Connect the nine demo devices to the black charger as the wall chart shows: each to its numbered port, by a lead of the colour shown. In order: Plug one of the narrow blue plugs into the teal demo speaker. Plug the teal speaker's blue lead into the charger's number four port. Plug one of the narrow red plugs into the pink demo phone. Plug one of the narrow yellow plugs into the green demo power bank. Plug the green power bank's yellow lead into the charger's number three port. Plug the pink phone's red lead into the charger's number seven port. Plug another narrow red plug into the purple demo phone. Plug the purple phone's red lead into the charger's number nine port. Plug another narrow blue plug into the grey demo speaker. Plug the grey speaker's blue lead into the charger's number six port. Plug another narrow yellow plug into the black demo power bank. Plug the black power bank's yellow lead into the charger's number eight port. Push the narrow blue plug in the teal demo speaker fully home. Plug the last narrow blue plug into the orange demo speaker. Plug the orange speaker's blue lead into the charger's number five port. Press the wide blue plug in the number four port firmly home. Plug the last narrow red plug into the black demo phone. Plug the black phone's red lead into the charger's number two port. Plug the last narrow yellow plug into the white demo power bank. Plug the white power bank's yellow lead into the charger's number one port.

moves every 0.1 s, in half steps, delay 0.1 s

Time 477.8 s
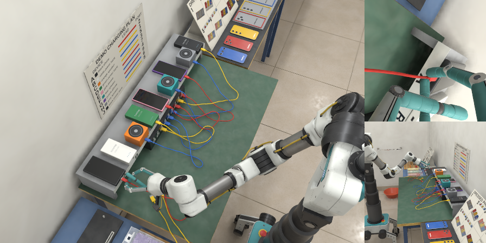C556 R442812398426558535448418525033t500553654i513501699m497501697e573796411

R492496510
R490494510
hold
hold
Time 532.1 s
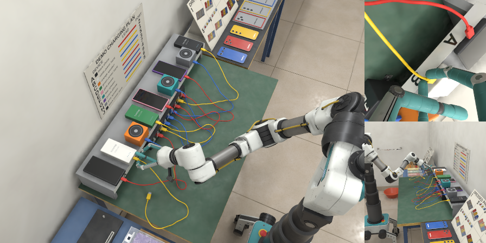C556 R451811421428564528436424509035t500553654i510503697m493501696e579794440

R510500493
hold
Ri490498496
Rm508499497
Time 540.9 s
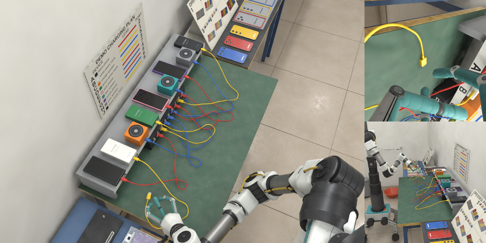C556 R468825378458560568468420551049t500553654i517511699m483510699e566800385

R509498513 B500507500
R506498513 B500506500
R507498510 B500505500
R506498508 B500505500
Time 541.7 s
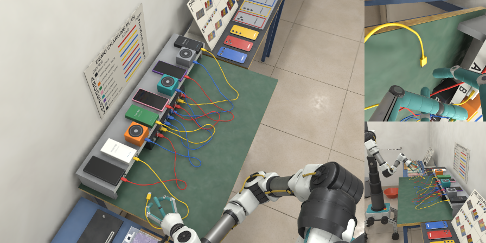C556 R468825378458560568468420551049t500553654i517511699m483510699e567800384

R503498501
hold
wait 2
R494500499500508500500
R488500501500516500500
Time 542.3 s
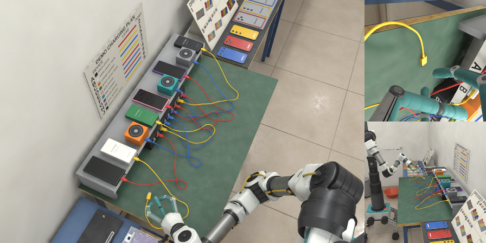C556 R468825379458560568468420551049t500553654i517511699m483510699e567800384

R479502502497526499500e467506448
R475504503497534499500e461508425
R472506502497538499500e457508408
R471508503497540499500e452502405
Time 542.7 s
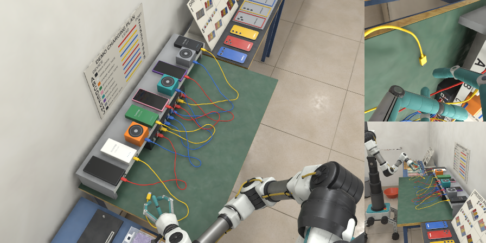C556 R465826380469561573477421557049t500553654i517511699m483510699e560801373

R470508506497540499500e450494406
R471508508497540499500e446484411
R471506508496540501500e441476414
R471506508496540501500e437468422
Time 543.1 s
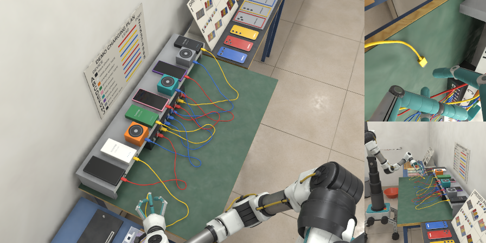C556 R461828382488563577491422563049t500553654i517511699m483510699e550799357

R470506506496540501500
R473510506497538499500
R480520516497532499500
R490534524497522499500
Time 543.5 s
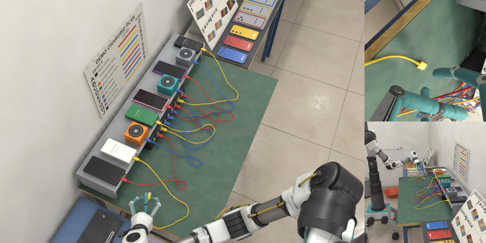C556 R457830384507565576506424565049t500553654i517511699m483510699e539791347

R498542528
R503544525500504500500
R504538519
R502528511
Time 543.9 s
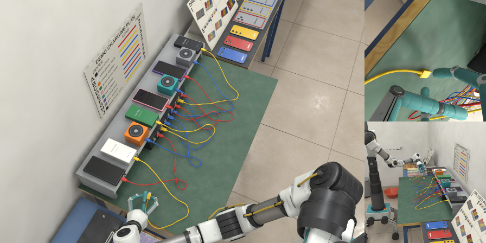C556 R457837388513565575511424565049t500553654i517511699m483510699e537790348

R502516503
hold
hold
R502498499
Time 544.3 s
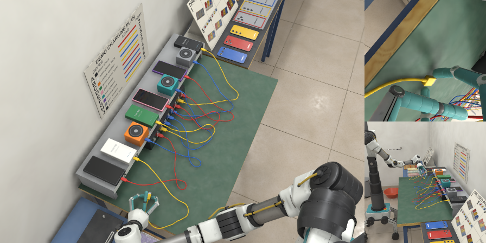C556 R457840389513565575511424564049t500553654i517511699m483510699e537790348

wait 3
Ri496497501m504498501
hold
Ri495497500m505497500
Ri495497499m505497499
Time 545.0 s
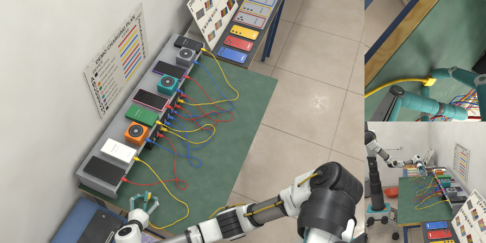C556 R457840390513565575511424565044t500553654i514508700m486508700e537790348

Ri494496499m506496499
Ri494496499
Ri493495499m506497499
Ri492495497m508497498
Ri491495497m509497498
Rm510497497
Ri490495497m511497497
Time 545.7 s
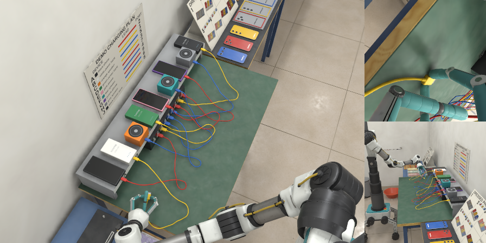C556 R457840390513565575511424564042t500553654i512506701m488506701e537790348

Ri490496497m511498497
hold
Ri492496497
R502492492m512499496
R501478484500498500500
R506460467500490500500
R514450449500480500500
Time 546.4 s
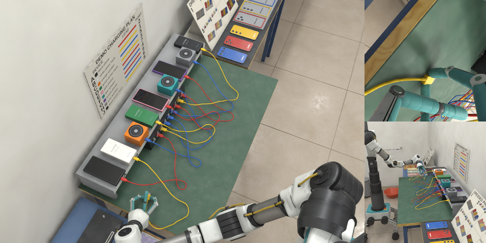C556 R457838388512565575510424564041t500553654i514504700m490507700e538791348

R525444441500470500500
R532440444500466500500
R538436457500464500500
R547430473500462500500e572542509
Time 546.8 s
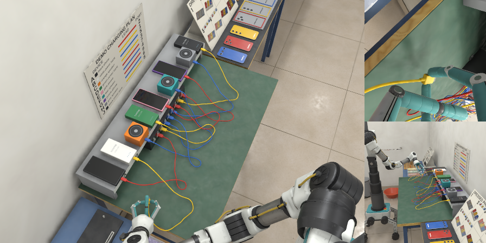C556 R460829379499566575499425566041t500553654i514503700m490508700e548798348

R556426490502460499500e582544500
R561424504502460499500e588542491
R562430523503460501500e592538493
R558444543503460501500e595534498
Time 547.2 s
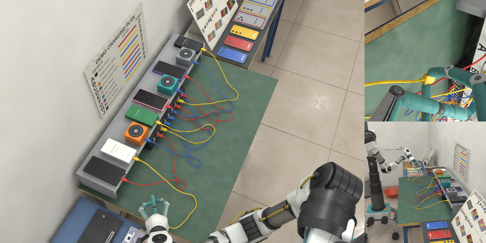C556 R468816377480566572483425564041t500553654i514503700m490508700e563806348

R557460565503458501500e601532506
R555472581503458501500e601528535
R553478592503458501500
R554482596503458501500
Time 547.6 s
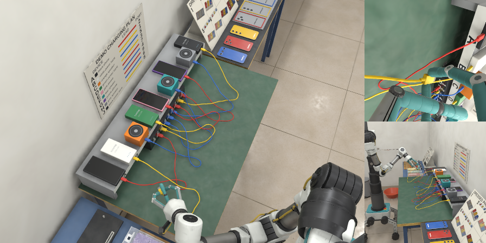C556 R477810388462566565468425558041t500553654i514503700m490508700e581811352

R551486603503458501500
R550490609503460501500
R547492615502462499500e613476619
R547496618502464499500e614464621
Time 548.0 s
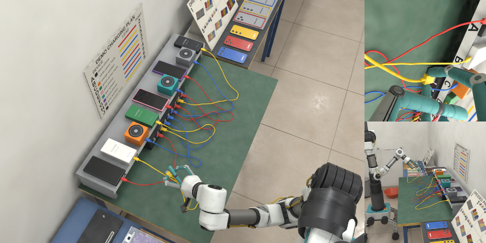C556 R485808406447566554455424547041t500553654i514503700m490508700e600810370

R544498620500466500500
R539502621500468500500
R525504621501470502500
R508508618501474502500
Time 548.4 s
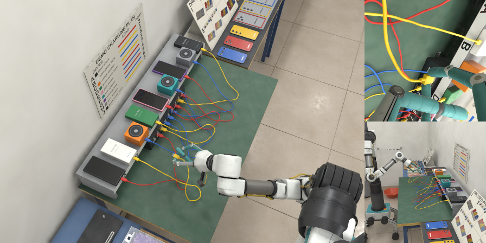C556 R491809427438566542446425537041t500553654i514503700m490508700e618801389

R490518609501478502500
R473530596500484500500
R462540575500488500500
R453548552
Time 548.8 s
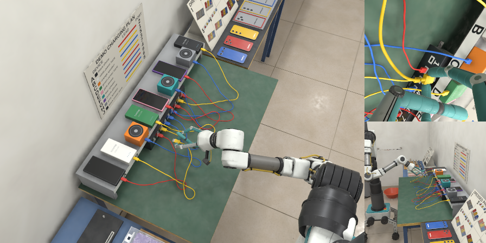C556 R489813445433566534441425530041t500553654i514503700m490508700e621794401

R452552533
R456548520
R467536513
hold
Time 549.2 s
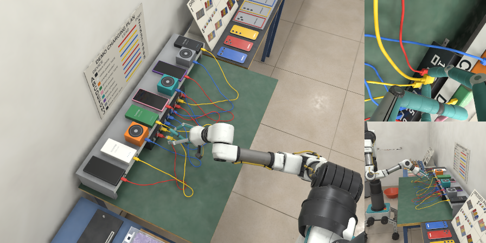C556 R481822452432566533441425529041t500553654i514503700m490508700e614796401

hold
hold
R501498497
hold
R499500496
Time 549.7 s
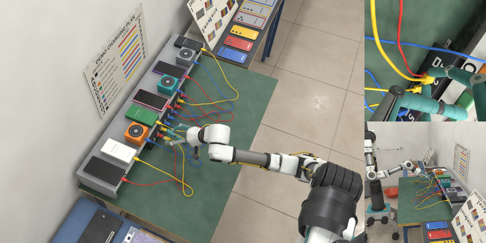C556 R479824453432565533441424528041t500553654i514503700m490508700e613796401

R495504493496504501500
R490510492489508502500
R485514493486512505500
R483516492486512505500
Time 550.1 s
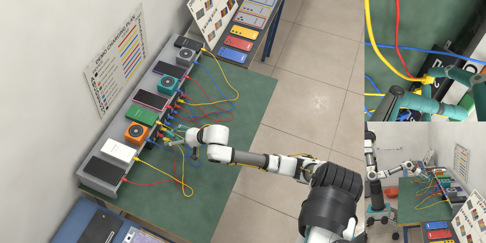C556 R478826452432566532443425534041t500553654i514503700m490508700e611798399

R482518491486512505500
R480518492488512503500
R476518493489510502500
R473518496
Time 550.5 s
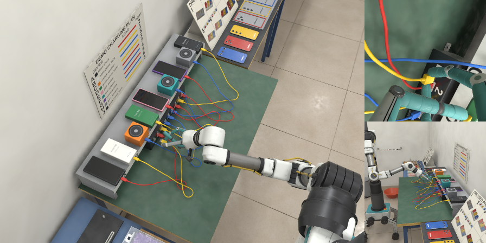C556 R474830451433567532448427544041t500553654i514503700m490508700e606800395

hold
R490504500
hold
hold
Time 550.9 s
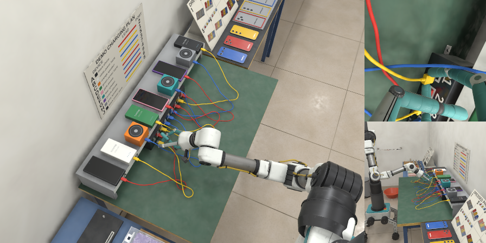C556 R472831451433567532448427545041t500553654i514503700m490508700e603801395

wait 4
R502496499
hold
hold
R497498499498500501500
R494498499497500502500
R491500501496500505500
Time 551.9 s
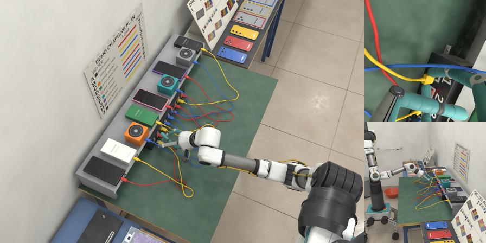C556 R471831452433567531448428546041t500553654i514503700m490508700e603801395

R491500501496500505500
R492500503496500505500
R492500503
R494500502
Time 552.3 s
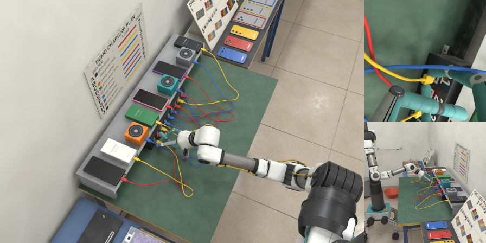C556 R470832452431566530450427548041t500553654i514503700m490508700e602801395

R494500502
R495502503
R495502503
R492500503
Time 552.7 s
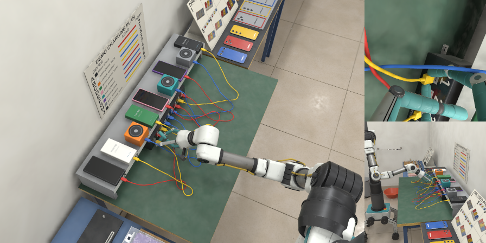C556 R469833453431566529451427548041t500553654i514502700m490507700e601801396

R489496502
R487494502
R487494502
R489494502
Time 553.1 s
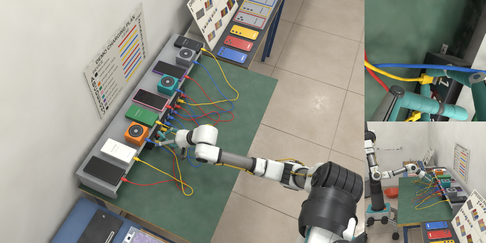C556 R467832454431566529451427548040t500553654i514500699m490507699e599800396

hold
R501496497
R505498497
hold
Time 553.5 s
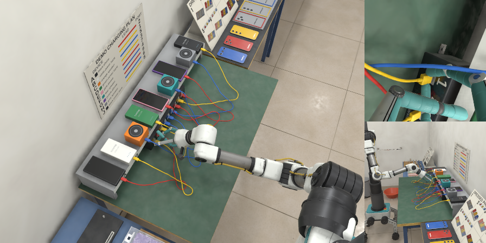C556 R467832454431566529451427548040t500553654i514500699m490507699e599800396

hold
hold
R501496497i505503500m495503500
hold
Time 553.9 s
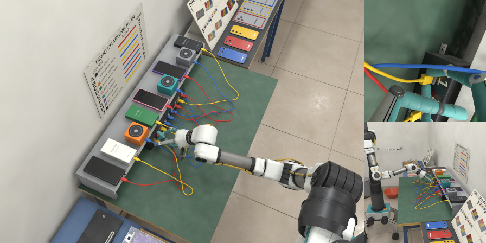C556 R467832454431566529451427548041t500553654i514501700m490508699e599800396

Ri504502499m496502499
Ri502502500m497501500
Ri499503500m499499500
Rm499499501
hold
Ri499500500
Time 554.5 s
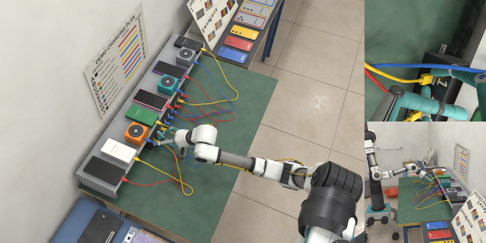C556 R467832454431566529451427548046t500553654i516506699m486509700e599800396

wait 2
R505498497506496501500
R510500493511492502500
R514502493518490502500
R516502491521488503500
R516502491521488503500m500501500
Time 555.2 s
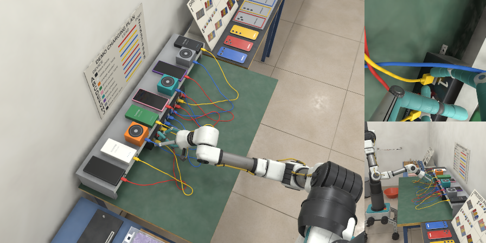C556 R469833453429564531449424540046t500553654i516506699m486509700e604801395

R516502491521488503500
R513504491519490504500
R510504490517492503500
Rm500499500
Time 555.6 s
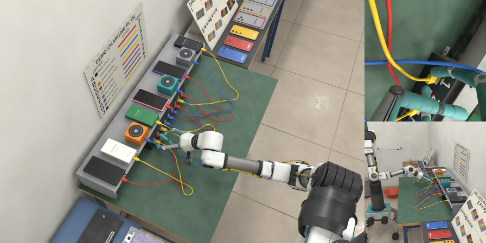C556 R471833452426559533448419527046t500553654i516506699m486510700e609801394

R504500495i499501500
Ri499502500m499499500
R501498497500498500500
hold
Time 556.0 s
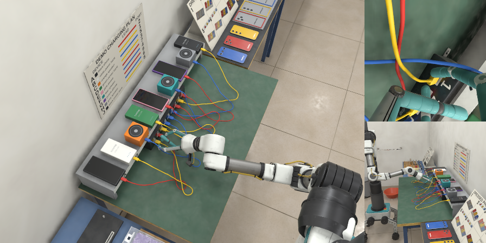C556 R471834452425557534448418524046t500553654i515508699m485509700e610801394

hold
Ri500501500
Ri494497498m506496498
hold
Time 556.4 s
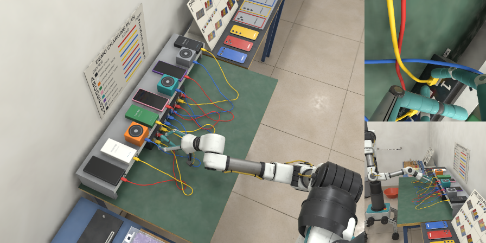C556 R471834452425557533448418524044t500553654i514508699m486508699e610801394

Ri494497499m506497499
Ri495498499m505498499
R502498499m506498499
Rm507499498
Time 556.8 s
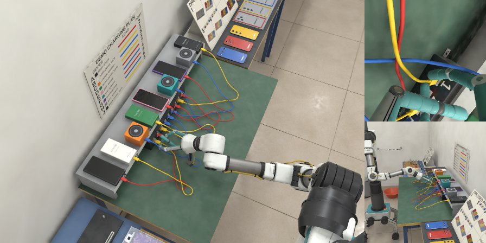C556 R471833452425557533448418524038t500553654i511505698m490505698e610801394

hold
hold
Rm506499498
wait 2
R498496497500502500500
R496496498500504500500
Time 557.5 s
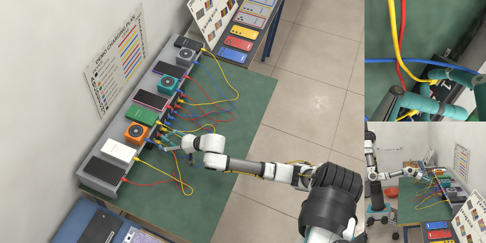C556 R471834452425557534448418524038t500553654i511505698m490505698e610801394

R493494497
R490494500
R488492501500502500500i495501499m505501499
R487492502
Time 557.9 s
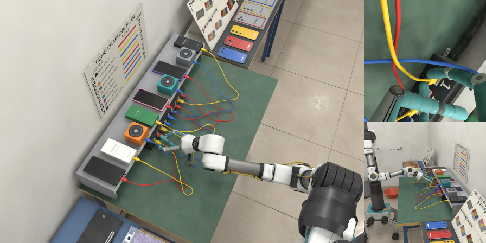C556 R470833452426558535448418525037t500553654i511502698m490502698e608801393

R483490504
R482490505
R480488506
R480488506m504507500
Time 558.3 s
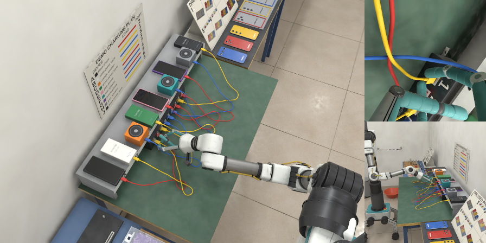C556 R469833453426558535448419525037t500553654i511499697m490499697e606801394

hold
R488492503i496507501m504508501
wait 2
R496496501
R501500497
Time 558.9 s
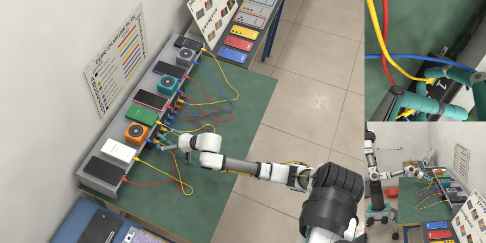C556 R468832453427558535448419526037t500553654i511499696m490498696e605801394

R508502494
R512504492
hold
Ri495500499m505500499
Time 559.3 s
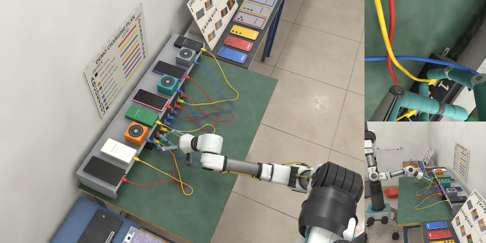C556 R470833452426558535448418525039t500553654i511505698m490505698e607801393

R502496496i495497498m506498498
hold
Rm505498498
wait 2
Ri507504500m493504500
Ri507504499m494503498
Rm494503499
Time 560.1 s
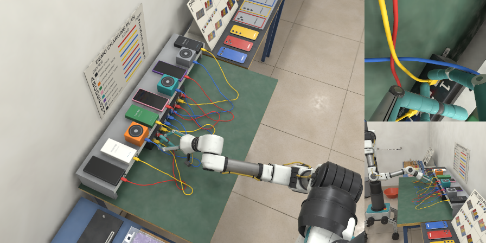C556 R470834452426558535448418525042t500553654i513506698m488507698e608802393

Ri503503501m495503501
Ri501501502m498502502
Ri500501502m499501502
hold
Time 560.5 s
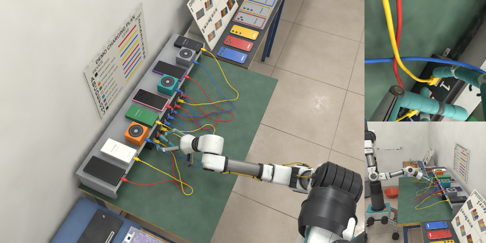C556 R470833452426558535448418525050t500553654i518510700m482510699e608802393

Ri499500500
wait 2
R514480495
R527464494
R549448486
R561440480
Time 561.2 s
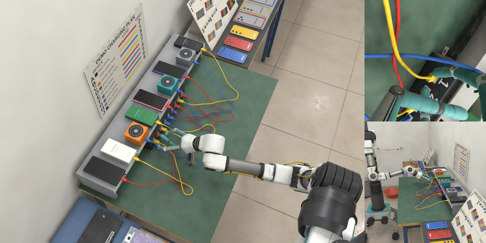C556 R473830452426558535448418525050t500553654i517510699m482510699e612801394

R569434477
R571430476501500497500
R570422479498500494500
R567416481496500491500
